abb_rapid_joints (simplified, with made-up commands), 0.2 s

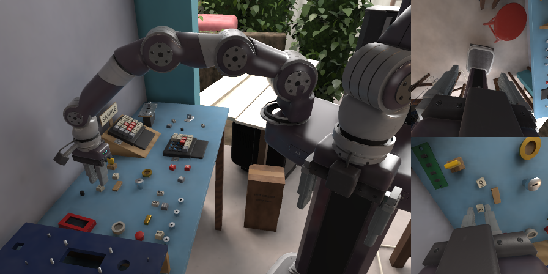R joints 44 68 6 58 0 49 110, 448 -558 38, 0 1 -100, -44 90 1, 25. L joints -26 0 20 116 0 45 26, 332 56 250, 0 0 -100, 0 -100 0, 94. Torso joints 742. Base. Camera 690 122 585, -61 -59 -53, -69 72 -1
T_ROB_R: MoveAbsJ [43.6,67.8,5.7,58.1,0.2,48.7,110.4], v10, fine, tool0;
T_ROB_R: g_MoveTo 25.4;
T_ROB_L: MoveAbsJ [-25.9,0.0,19.7,115.6,0.0,44.8,25.9], v10, fine, tool0;
T_ROB_L: g_MoveTo 94.0;
Set_torso [741.6];
Set_base [0.0,0.0,0.0];

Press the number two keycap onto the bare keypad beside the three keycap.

T_ROB_R: MoveAbsJ [43.7,69.9,5.9,56.8,0.2,47.6,110.3], v80, fine, tool0;
